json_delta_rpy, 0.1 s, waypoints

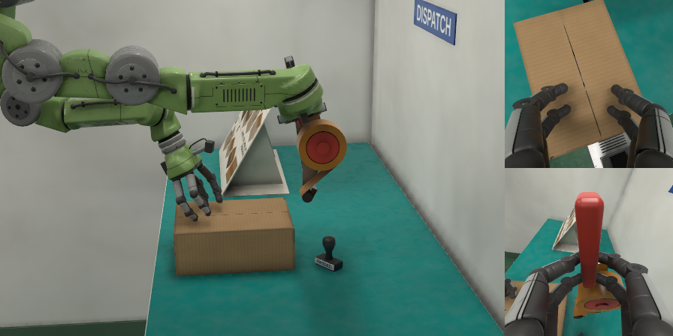R 700 63 350, 15 91 -39, 97 -5 25, 15, tips 18 -15 146, 18 16 145, -18 15 145, -18 -16 145. L 482 65 127, 42 -16 -89, -36 -93 0, 63, tips 19 40 147, 18 -39 147, -18 -36 146, -18 38 146. Base. Camera 466 -1536 765, 7 94 -32, 100 -9 -2

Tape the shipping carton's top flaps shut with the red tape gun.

{"right": {"position": {"x": 0.5, "y": -5.9, "z": -22.4}, "rotation": {"roll": -0.1, "pitch": -1.0, "yaw": 0.0}, "grip": 0.01, "thumb": {"thumb_x": 0.0, "thumb_y": 24.3, "thumb_z": -11.7}, "index": {"index_x": 0.0, "index_y": -36.9, "index_z": -23.0}, "middle": {"middle_x": 0.0, "middle_y": -36.3, "middle_z": -22.9}, "ring": {"ring_x": 0.0, "ring_y": 37.1, "ring_z": -22.0}}, "left": {"position": {"x": -1.9, "y": 0.8, "z": -8.2}, "rotation": {"roll": 0.0, "pitch": 0.3, "yaw": 0.0}, "thumb": {"thumb_x": 0.0, "thumb_y": -0.2, "thumb_z": 0.0}, "index": {"index_x": 0.0, "index_y": 0.0, "index_z": -0.2}, "middle": {"middle_x": 0.0, "middle_y": 6.0, "middle_z": 1.0}, "ring": {"ring_x": 0.0, "ring_y": -4.8, "ring_z": 0.8}}, "base": {"forward": 0.0, "left": 0.4, "turn_left": 0.0}}
